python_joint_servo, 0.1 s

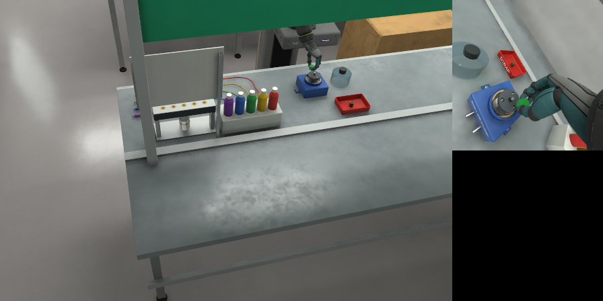R joints 83 21 66 125 17 20 -61, 451 -64 128, 0 0 -100, 92 39 0, 11, tips 13 27 104, 20 50 105, 4 51 105. Torso joints 487. Base. Camera 1865 -760 1249, -66 16 -74, 19 98 3
arm.servo_j([1.441, 0.375, 1.158, 2.182, 0.299, 0.346, -1.057])
arm.gripper.move(0.011)
arm.move_thumb(0.013, 0.027, 0.104)
arm.move_index(0.020, 0.050, 0.105)
arm.move_middle(0.004, 0.051, 0.105)
torso.move(0.487)
base.move(0.000, 0.000, 0.000)

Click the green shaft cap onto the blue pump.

arm.servo_j([1.342, 0.392, 1.108, 2.199, 0.285, 0.280, -1.016])
arm.gripper.move(0.000)
arm.move_thumb(0.016, 0.053, 0.092)
arm.move_index(0.017, 0.036, 0.099)
arm.move_middle(0.004, 0.038, 0.099)
